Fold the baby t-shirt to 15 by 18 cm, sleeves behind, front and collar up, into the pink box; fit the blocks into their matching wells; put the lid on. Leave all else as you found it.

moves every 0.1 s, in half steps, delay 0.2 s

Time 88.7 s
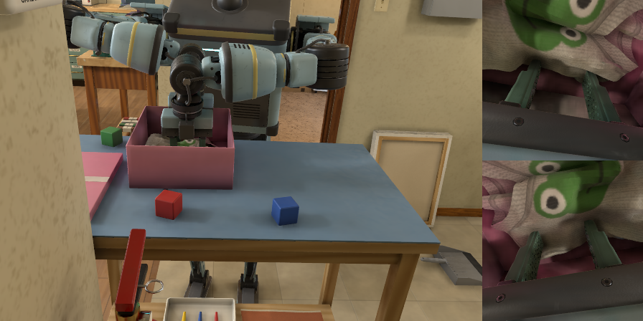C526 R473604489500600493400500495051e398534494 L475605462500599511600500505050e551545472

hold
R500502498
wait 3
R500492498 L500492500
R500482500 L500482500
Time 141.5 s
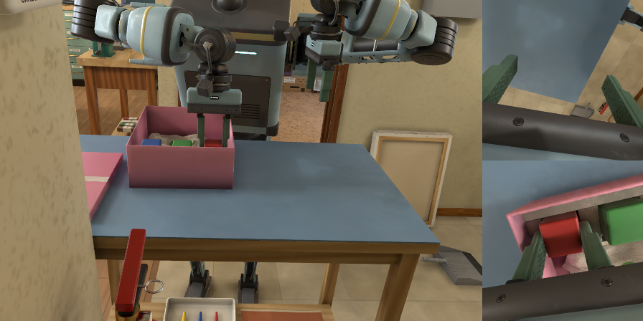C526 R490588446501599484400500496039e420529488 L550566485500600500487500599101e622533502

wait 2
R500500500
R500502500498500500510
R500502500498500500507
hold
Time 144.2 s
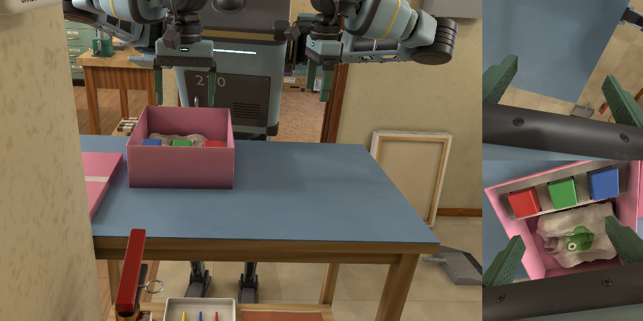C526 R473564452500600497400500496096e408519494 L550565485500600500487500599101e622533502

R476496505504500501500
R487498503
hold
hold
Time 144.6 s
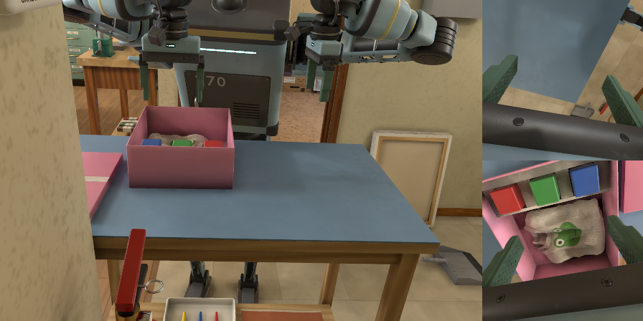C526 R467563454500600500400500496100e403519496 L550566485500600500487500599101e622533502

hold
R481502494500500500497
R460502488500500500495
R446502483
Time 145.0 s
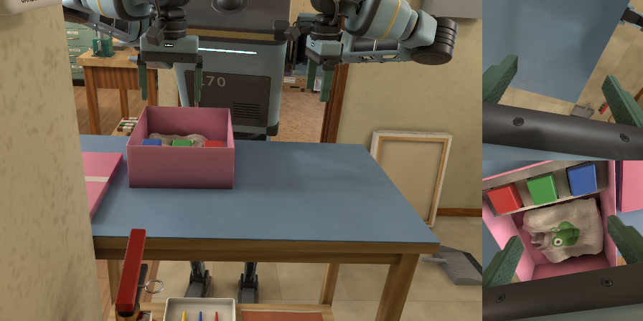C526 R466563454500600500400500495100e403519496 L550566485500600500487500599101e622533502

R441504481500502500497
R437506479e466504517
R431508477500500500496
R427508477
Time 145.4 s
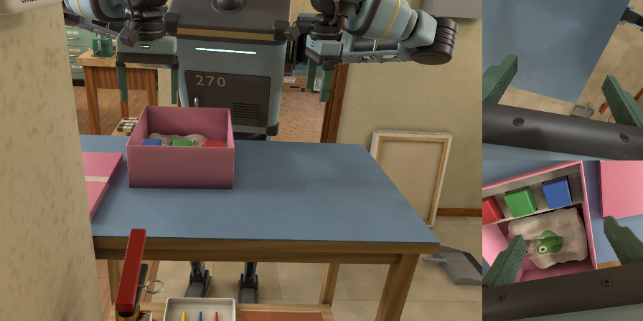C526 R456563451500600500400500496092e397521498 L550566485500600500487500599101e622533502

R423512476500502500495
R423516476
R425518476500500500495
R427518477500500500500e477508514
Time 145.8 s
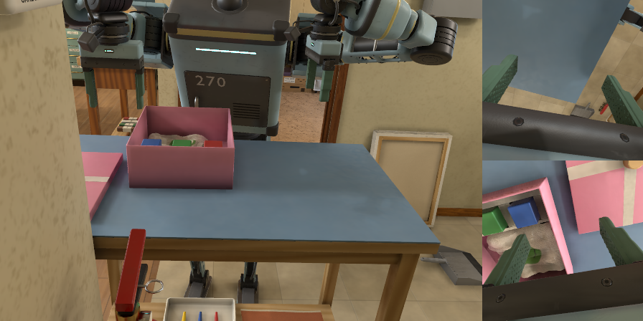C526 R440566446500600500400500497083e389524502 L550566485500600500487500599101e622533502

R427522477500502502494
R426530474
R426542474500500500494
R433550478
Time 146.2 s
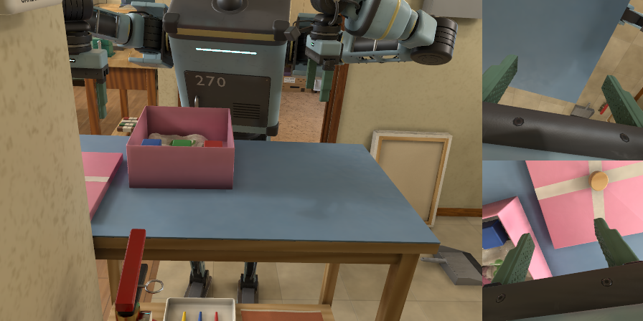C526 R421571440500600500400500497072e383527505 L550566485500600500487500599101e622533502

R446554483500500500496
R466552489
R481548494
R492546498e493516505
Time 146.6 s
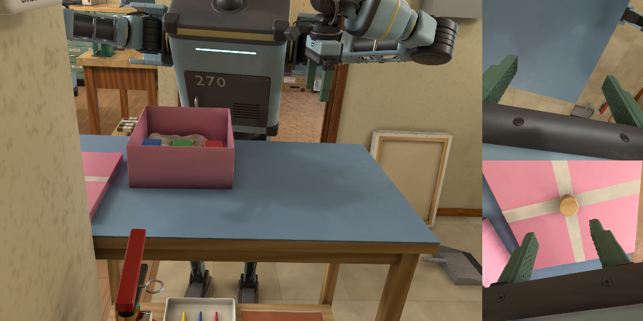C526 R408582436500600501400500498062e379533506 L550566485500600500487500599101e622533502

R498540500e496510501
R502524500
R502508500500500500497
R500500500500500500497
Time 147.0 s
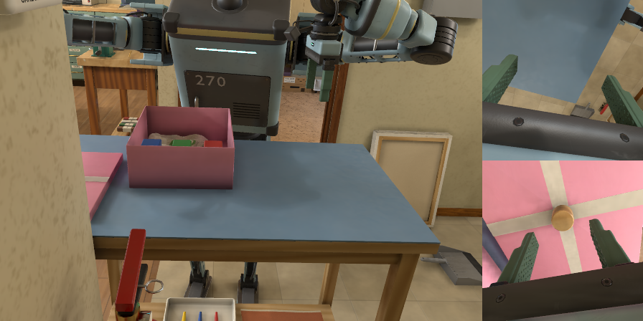C526 R406591435500600501400500498062e378537506 L550566485500600500487500599101e622533502

hold
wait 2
R500508500
R500516500498500500496
R498522500
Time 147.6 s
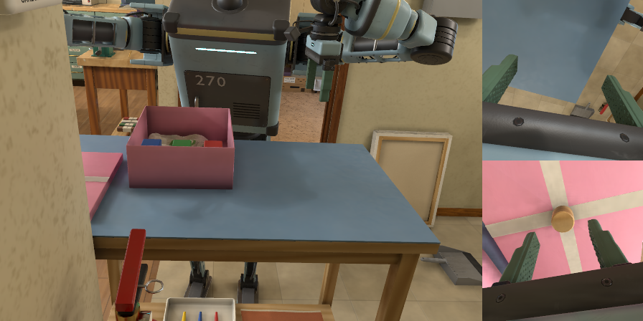C526 R406591435500600501400500497059e378538506 L550566485500600500487500599101e622533502

R498524500500500500497
R498526498
R500526498
R500524500
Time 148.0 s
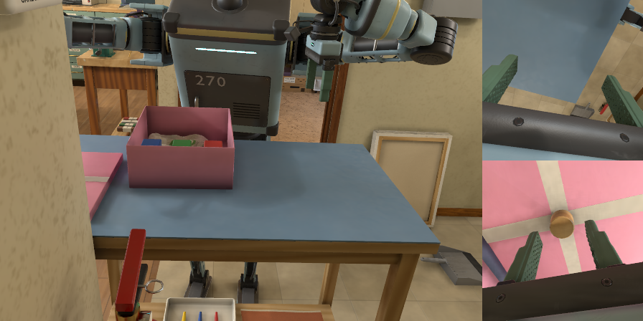C526 R406596435500600500400500498052e378540506 L550566485500600500487500599101e622533502

R498518500
hold
R500502500
R500500500500500500486
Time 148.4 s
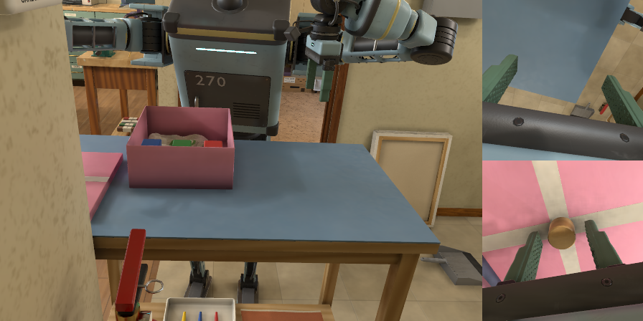C526 R406601435500600500400500497052e378542506 L550566485500600500487500599101e622533502

hold
hold
hold
R500500500500500500462
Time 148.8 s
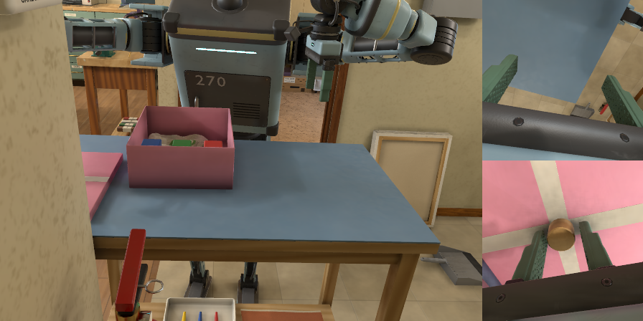C526 R405601435500600500400500498038e378542506 L550566485500600500487500599101e622533502

hold
hold
hold
hold
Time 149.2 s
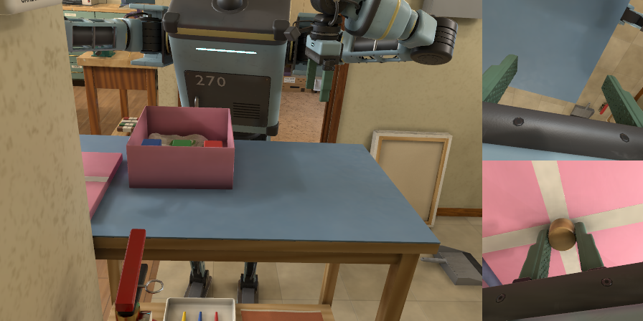C526 R405601435500600500400500498029e378542506 L550566485500600500487500599101e622533502

hold
R500490500
R500478500
R500468500
R500466500
R502462500
R502462500e502478500
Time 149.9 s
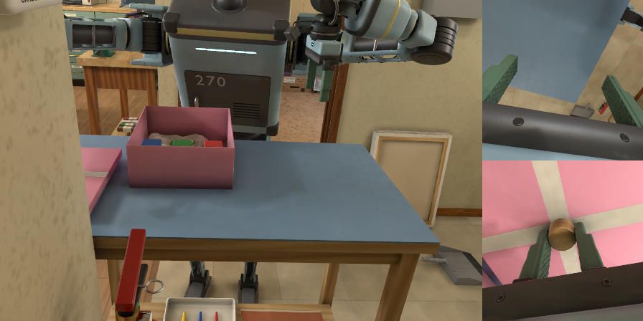C526 R405597435500600500400500497029e378541506 L550566485500600500487500599101e622533502

R500460502e504476499
R500456502e504476501
R501450504
R503444507
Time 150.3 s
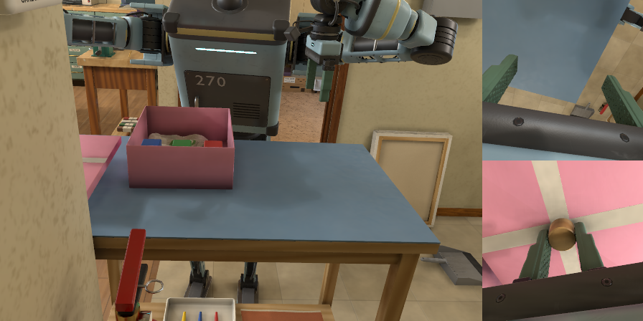C526 R406590435500600500400500497029e378537506 L550566485500600500487500599101e622533502

R507440508
R508442510
R510454512
R512466513
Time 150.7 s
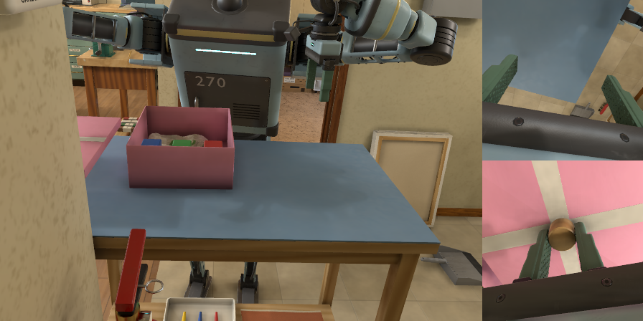C526 R406579436500600500400500498029e379532507 L550566485500600500487500599101e622533502

R518480514
R525488517
R534492521
R542494523e502488502
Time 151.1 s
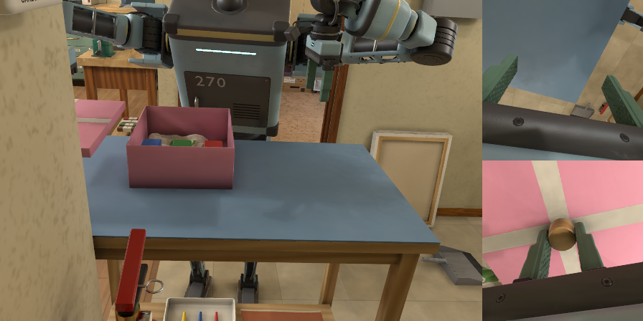C526 R409569439500600500400500498029e379529508 L550566485500600500487500599101e622533502

R552496525
R559496529
R563496530
R565494530
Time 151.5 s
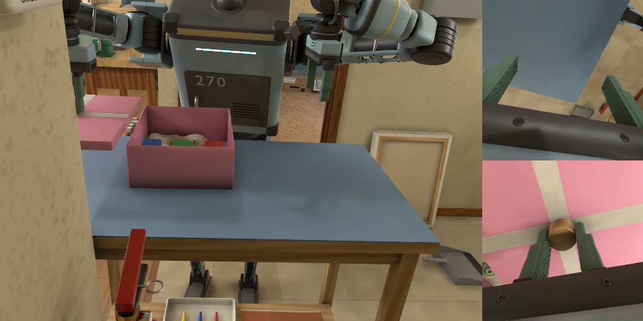C526 R418568444500600500400500498029e379527508 L550565485500600500487500599101e622533502

R567496530500498500500
R565498530e521486488
R561498529e521486488
R558498526e521488488
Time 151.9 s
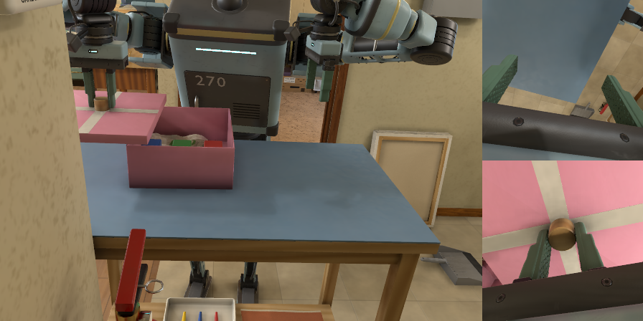C526 R433567451500600500400500497029e382525506 L550566485500600500487500599101e622533502

R556500526
R552502525
R550500523
R550502523
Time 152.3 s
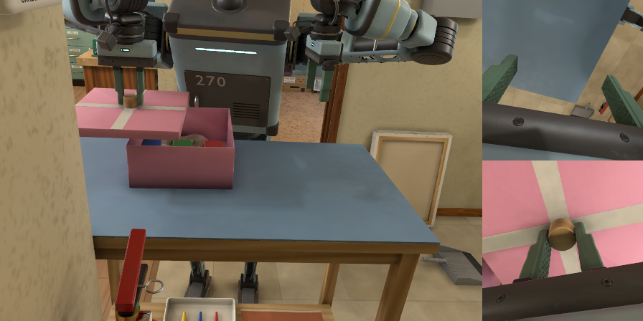C526 R446567457500600500400500497029e386523504 L550566485500600500487500599101e622533502

R548502522
R546502522
R543504521
R539504518500498500500e524490491
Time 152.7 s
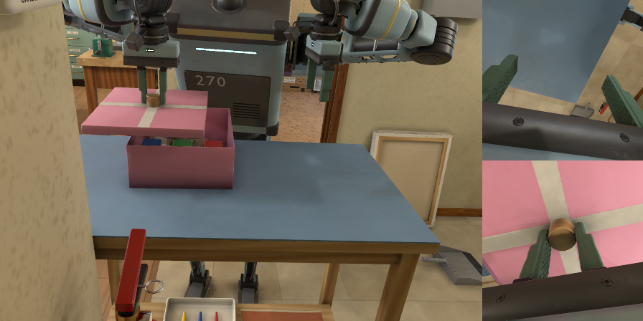C526 R457567462500600500400500497029e392522501 L550566485500600500487500599101e622533502

R533504517
R530504514
R524508511
R520512510
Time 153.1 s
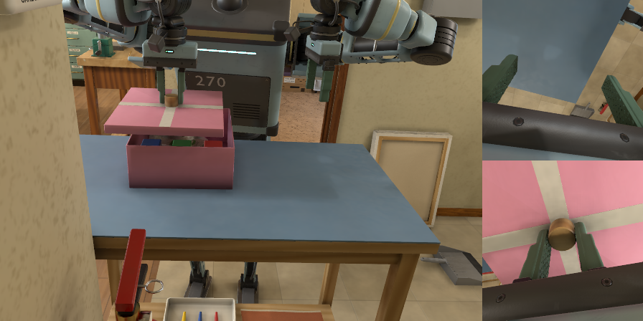C526 R466568466500600500400500496029e397520499 L550566485500600500487500599101e622533502

R516518510
R515520507
R509514504
hold
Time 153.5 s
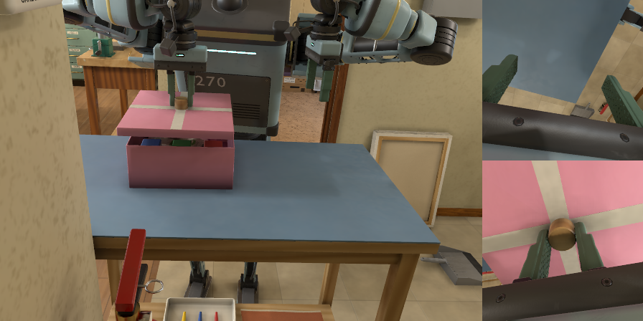C526 R471571468500600500400500496029e400521497 L550566485500600500487500599101e622533502

hold
hold
R500502502
R499508504500498500500
R499510504
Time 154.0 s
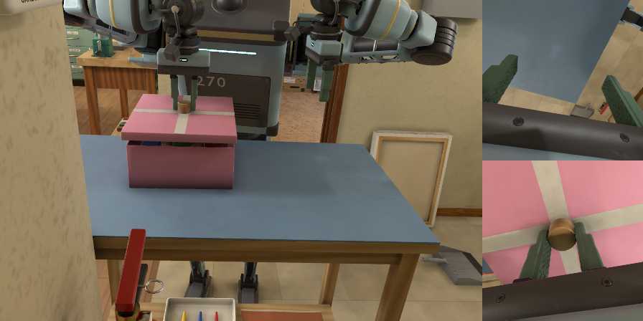C526 R472573469500600500400500496029e400521496 L550566485500600500487500599101e622533502

R500510502
R500510500
R500508498
R500506500
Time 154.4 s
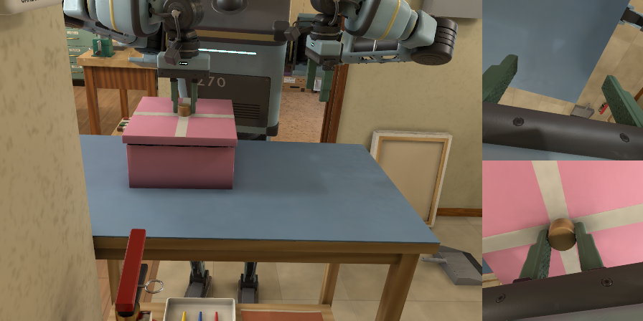C526 R472575469500600500400500495029e400522496 L550566485500600500487500599101e622533502

R500506500
R500504500
hold
hold
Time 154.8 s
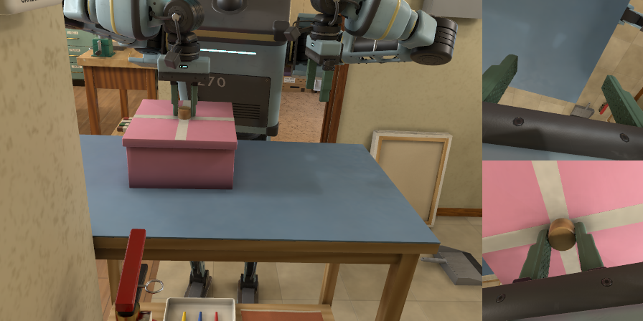C526 R472577469500600500400500495029e400523496 L550566485500600500487500599101e622533502

R500504500
R500508500
R500508500
R500506500
hold
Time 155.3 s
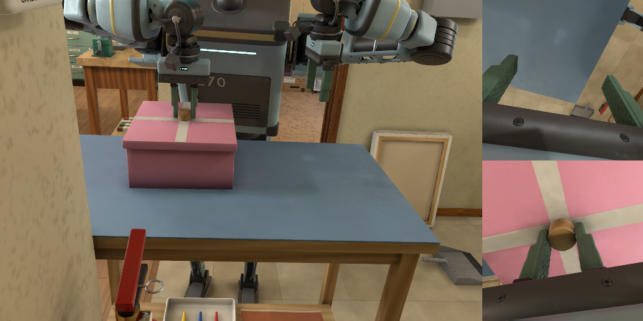C526 R472578469500600500400500495029e400524496 L550566485500600500487500599101e622533502

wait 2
R500502500
R500504500
R500504500
hold
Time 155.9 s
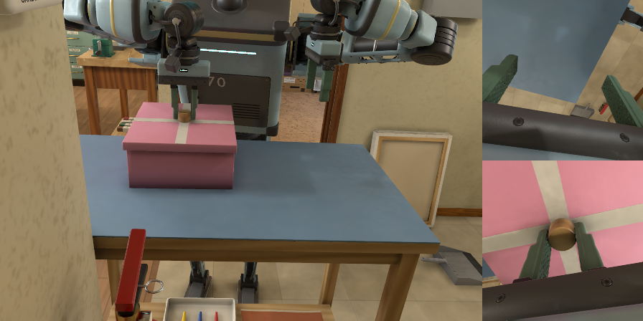C526 R472579469500600500400500495029e400524495 L550566485500600500487500599101e622533502

hold
hold
R500502500
R500504500
hold
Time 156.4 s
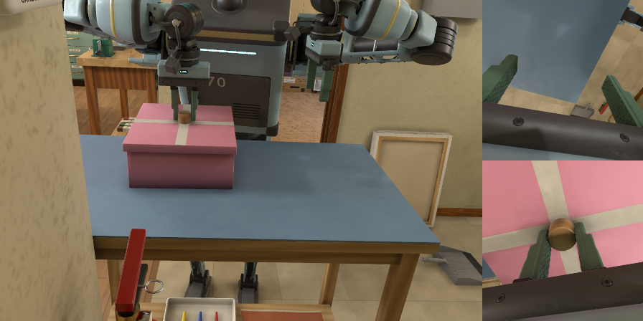C526 R472579469500600500400500495029e400525495 L550566485500600500487500599101e622533502

hold
hold
R500504500
R500506500
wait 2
R500508500
R500512500
R500514500e502496500
R500516500e500500500
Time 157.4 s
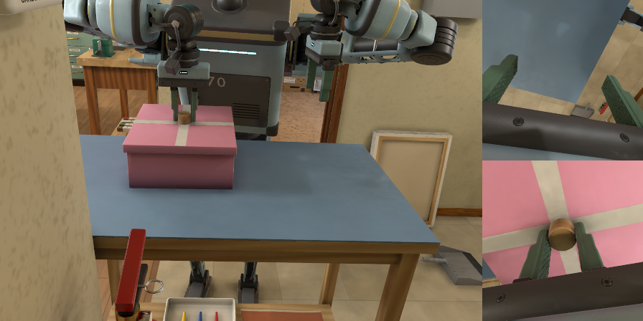C526 R472580469500600500400500495029e400525495 L550566486500600500487500599101e622533502

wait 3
R500512500
R500506500
R500502500
R500500500500500500526
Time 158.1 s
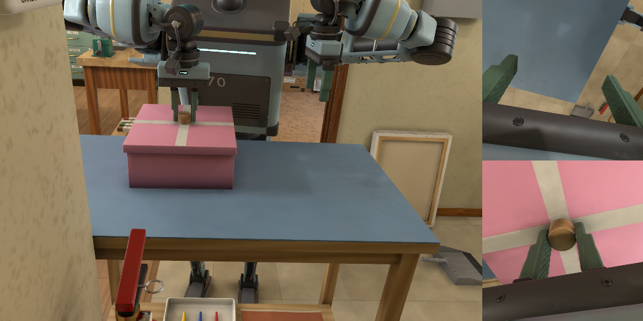C526 R472580469500600500400500495029e400524495 L550566486500600500487500599101e622533502

hold
hold
hold
R500496500500500500507
R500484500
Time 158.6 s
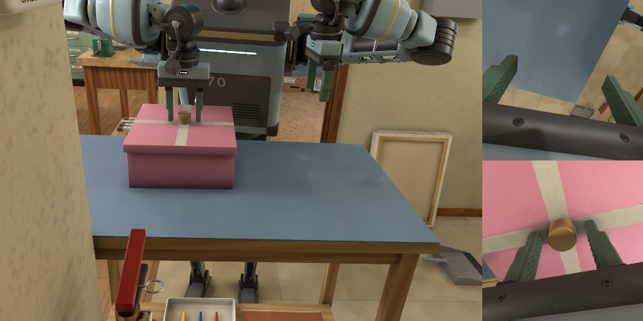C526 R472580469500600500400500495055e400524495 L550566485500600500487500599101e622533502

R500470500500500500509
R500460500
R500454500500500500510
R498456500
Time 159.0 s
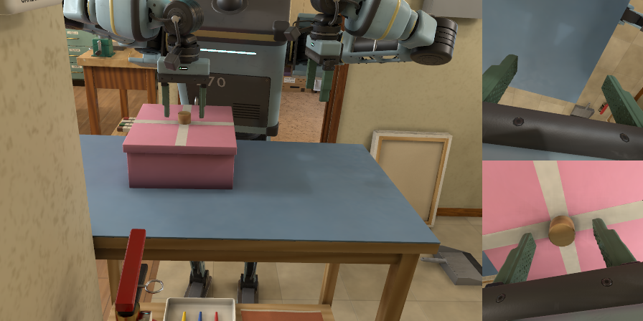C526 R472576469500600500400500495071e400523496 L550566485500600500487500599101e622533502

R498462502502500500504
R491468502e498478510
R487472505500500500505e491480512
R478476510
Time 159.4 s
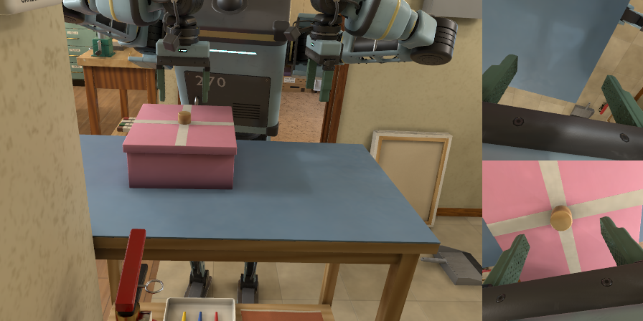C526 R471568469500600500400500495085e400519497 L550566485500600500487500599101e622533502

R469478514500500500505
R458478516
R451480520500500502505
R444482525
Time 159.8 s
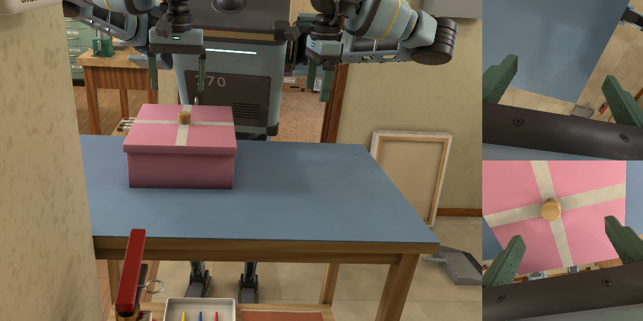C526 R468562471500600500400500495095e396516500 L550566485500600500487500599101e622533502

R439484526500500500504
R437488526
R435490527502500500504e448504544
R437492528
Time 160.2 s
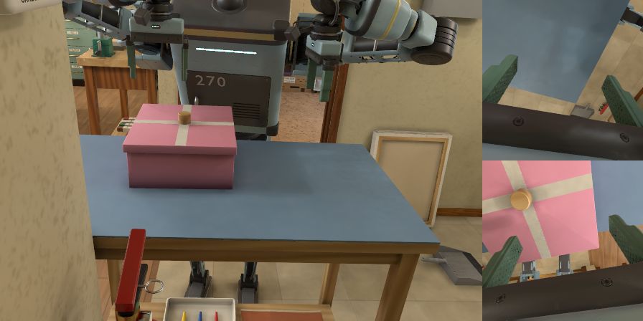C526 R456558476500600500400500495104e386517507 L550566485500600500487500599101e622533502

R442496525
R448498522
R455498519
R473500511
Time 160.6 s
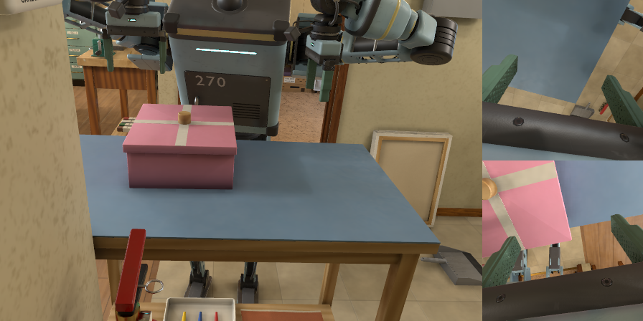C526 R441556482500600500400500495108e375519517 L550566485500600500487500599101e622533502

R491500504
hold
hold
hold
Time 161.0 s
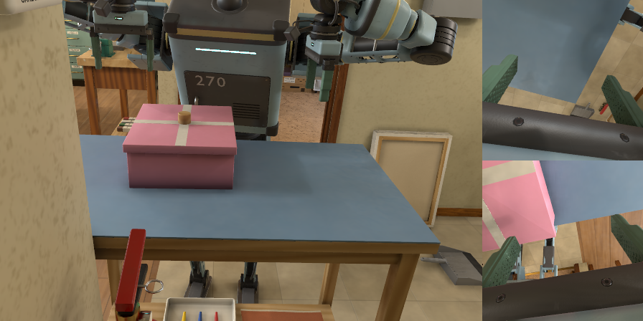C526 R435556485500600500400500495108e370521521 L550566485500600500487500599101e622533502

hold
hold
hold
hold
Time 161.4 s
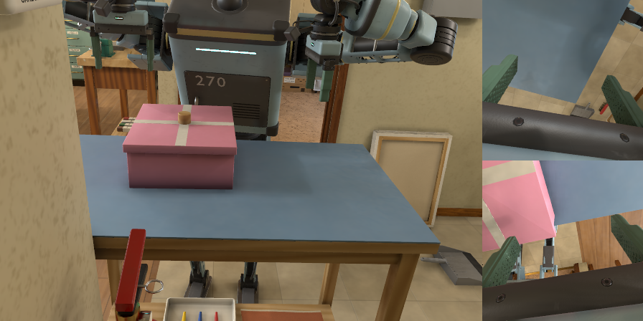C526 R435555485500600501400500495108e370520521 L550566485500600500487500599101e622533502

hold
hold
hold
hold
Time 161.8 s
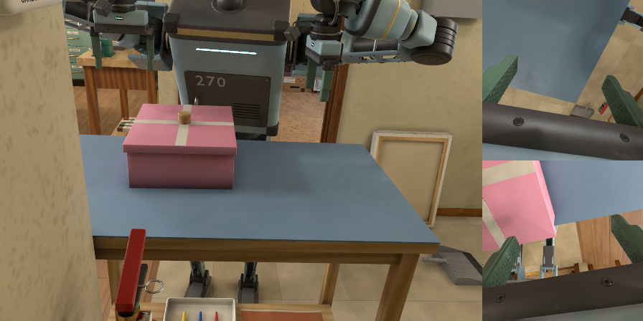C526 R435555485500600501400500495108e370520521 L550566485500600500487500599101e622533502

done
